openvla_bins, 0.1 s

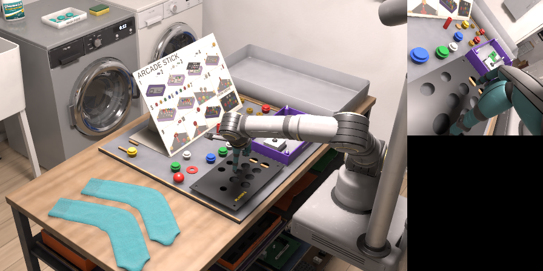R 116 76 1590, -1 83 56, 49 -48 73, 57, tips 13 -9 104, 12 83 105, 5 37 63. Base. Camera 1023, 1 -83 -55

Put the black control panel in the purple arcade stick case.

128 132 131 128 128 128 155 128 129 128 128 124 129 128 128 128 128 128 128
